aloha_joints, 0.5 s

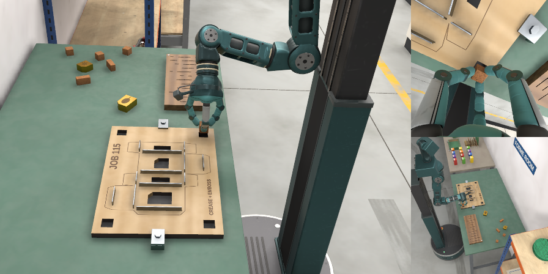R joints 2 -17 121 41 -102 97, 279 61 55, 0 0 -100, -1 -100 0, 24, tips 0 -19 152, 18 10 152, -19 11 152. Torso joints 839. Base. Camera 375 1215 853, -7 -80 -59, -100 4 6
[0.042, -0.291, 2.108, 0.711, -1.778, 1.701, 0.17, 0.000, -0.019, 0.152, 0.018, 0.010, 0.152, -0.019, 0.011, 0.152, 0.839, 0.000, 0.000, 0.000]

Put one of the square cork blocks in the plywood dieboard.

[0.033, -0.301, 2.029, 0.694, -1.701, 1.644, 0.07, 0.000, -0.014, 0.150, 0.001, 0.006, 0.145, -0.003, 0.006, 0.145, 0.839, 0.000, 0.000, 0.000]
